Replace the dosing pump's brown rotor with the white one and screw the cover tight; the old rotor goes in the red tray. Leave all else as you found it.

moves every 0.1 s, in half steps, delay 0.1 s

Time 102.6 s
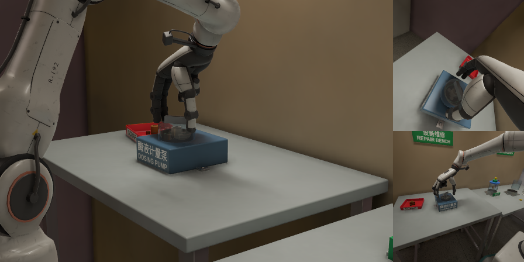C513 R488569600499600499446500584116t519499676i534634678m509637678r486558587l469557578e453488492

R521420464t502497500m500501500
R530430453t501500500r500500503
R533448451r500500503
R526464458500500500500r500500503l501500501
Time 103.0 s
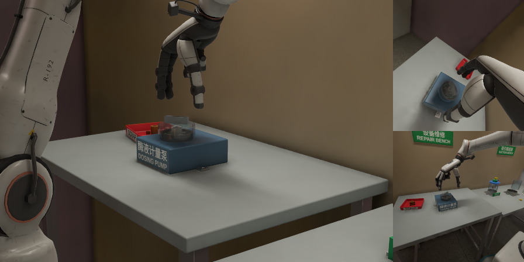C513 R494552591500600500446500584126t521493677i534640678m509641678r486558591l470556584e452485486

R517478469r500500503
R508488483
R503496492
hold
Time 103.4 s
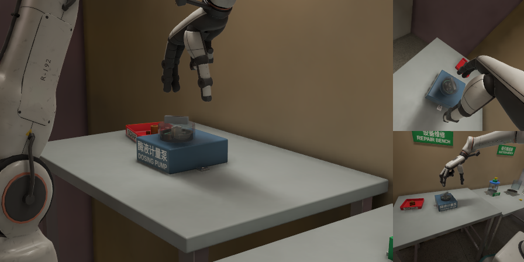C513 R496549587500600500446500584126t521493677i534640678m509641678r486557593l470556585e451485484

hold
hold
hold
hold
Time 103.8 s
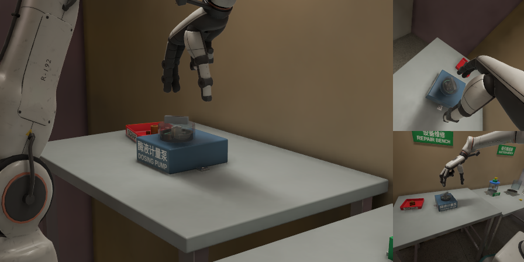C513 R496550587500600500446500584126t521493677i534640678m509641678r486557594l470556585e451485484

R498498498
hold
hold
hold
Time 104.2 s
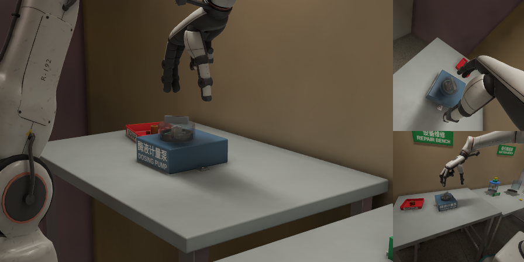C513 R496550587500600500446500584126t521493677i534640678m509641678r486557594l470556585e451485484

done
